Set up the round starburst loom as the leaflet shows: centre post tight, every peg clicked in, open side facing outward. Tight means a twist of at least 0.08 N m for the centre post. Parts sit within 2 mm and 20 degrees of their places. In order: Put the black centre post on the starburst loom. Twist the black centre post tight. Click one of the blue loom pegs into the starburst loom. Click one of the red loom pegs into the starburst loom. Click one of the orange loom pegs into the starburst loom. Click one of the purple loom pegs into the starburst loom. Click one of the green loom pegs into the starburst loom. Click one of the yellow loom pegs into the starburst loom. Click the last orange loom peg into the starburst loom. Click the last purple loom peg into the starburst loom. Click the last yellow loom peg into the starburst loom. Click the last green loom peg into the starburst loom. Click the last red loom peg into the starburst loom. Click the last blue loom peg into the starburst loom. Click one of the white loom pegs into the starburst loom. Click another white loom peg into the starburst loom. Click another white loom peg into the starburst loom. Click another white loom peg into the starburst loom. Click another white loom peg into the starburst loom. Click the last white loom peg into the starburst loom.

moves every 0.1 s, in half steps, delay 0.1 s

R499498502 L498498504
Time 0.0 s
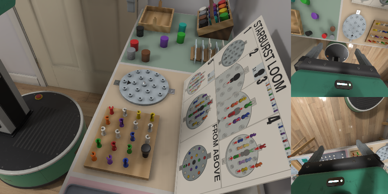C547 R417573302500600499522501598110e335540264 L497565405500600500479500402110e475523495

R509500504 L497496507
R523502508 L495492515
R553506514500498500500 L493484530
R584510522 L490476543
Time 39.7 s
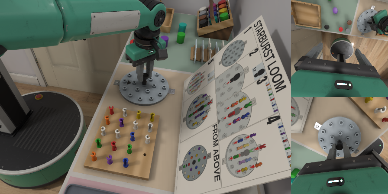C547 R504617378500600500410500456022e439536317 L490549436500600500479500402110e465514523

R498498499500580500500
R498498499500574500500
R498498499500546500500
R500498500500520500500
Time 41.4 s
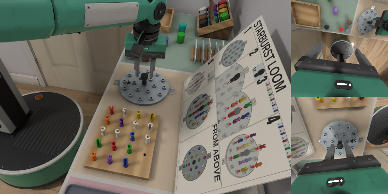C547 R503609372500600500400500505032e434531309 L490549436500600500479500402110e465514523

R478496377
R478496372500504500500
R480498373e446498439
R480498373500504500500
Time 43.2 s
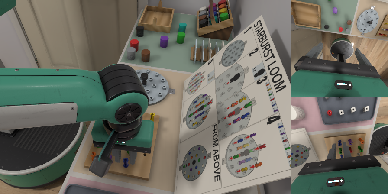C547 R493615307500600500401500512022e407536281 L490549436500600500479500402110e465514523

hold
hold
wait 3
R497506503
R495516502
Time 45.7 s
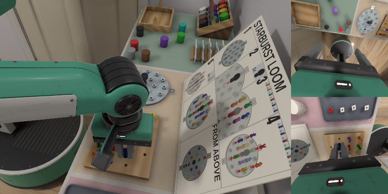C547 R494611311500600500400500504011e408533282 L489549436500600500479500402110e465514523

R522490608500478500500
R525494622500476500500e565494555
R527496628500476500500
R526496629500476500500
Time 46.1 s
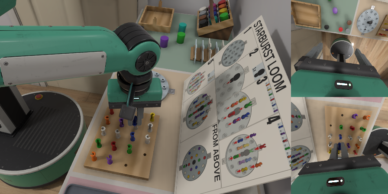C547 R499609336500600500401500487011e420532292 L490549436500600500479500402110e465514523

R525500627500478500500
R524502624501478498500
R523516617501480498500
R519530600501484498500
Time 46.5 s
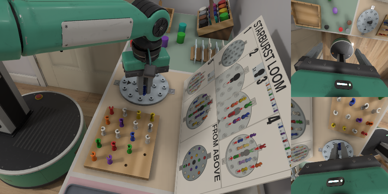C547 R505611362500600500404500471011e432534307 L490549436500600500479500402110e465514523

R511534564
R505532528500496500500
R499518506
R497506501
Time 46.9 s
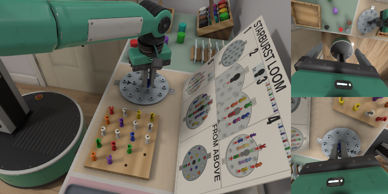C547 R507617371499600500406499467011e437538314 L490549436500600500478500402110e465514523

hold
hold
hold
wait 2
R497498497
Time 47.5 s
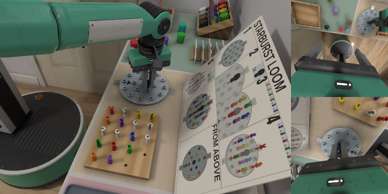C547 R506617371500600500406500467011e437538313 L490549436500600500479500402110e465514523

hold
hold
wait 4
R498502499
R498508499
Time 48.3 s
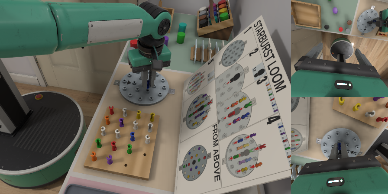C547 R506617370500600500406500467011e437538313 L490549436500600500479500402110e465514523

R498512499
R498512499
R498512499
R498514499
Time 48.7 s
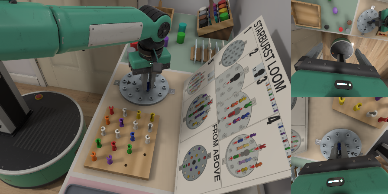C547 R506620370500600500406500467011e437539313 L489549436500600500479500402110e465514523

R498518499
R498520499
R498520499
hold
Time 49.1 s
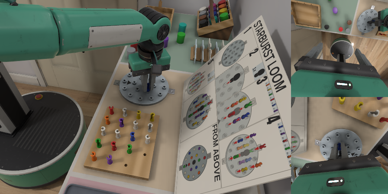C547 R507621370500600500406500467011e437540314 L489549436500600500479500402110e465514523

hold
R496506498e504500506
R496500498500500500511
hold
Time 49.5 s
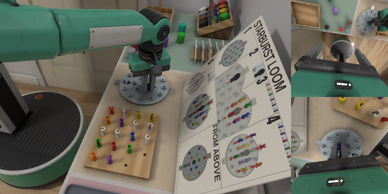C547 R507621371500600500406500467011e437539314 L490549436500600500479500402110e465514523

hold
hold
R497492501
R497482501
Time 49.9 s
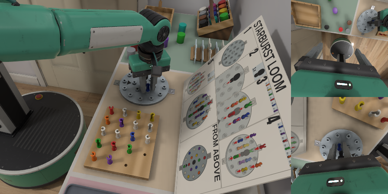C547 R507622370500600500406500467022e437539314 L490549436500600500479500402110e465514523

R498466499
R495448496500502500500
R490438493500504500500
R469450476500504500500
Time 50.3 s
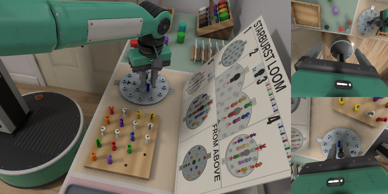C547 R506614370500600500405500468022e436534312 L490549436500600500479500402110e465514523

R446470454500504500500
R423488431500506500500
R410498421500506500500
R410510421
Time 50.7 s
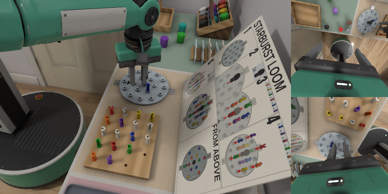C547 R494608359501600500404500472022e424530296 L490549436500600500479500402110e465514523

R422520433499504502500e436502437
R448528455e460506463
R474528480
R490518493
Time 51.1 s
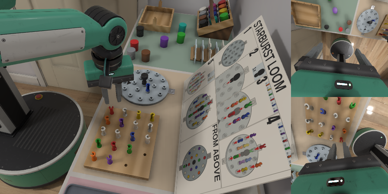C547 R480613347500600500403500474022e414532287 L489549436500600500479500402110e465514523

hold
R497498501500502500500
hold
hold
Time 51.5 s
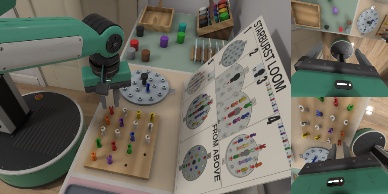C547 R480614347500600500403500475022e414532287 L490549436500600500478500402110e465514523

hold
hold
hold
R499498502
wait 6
R499508502
R499518502
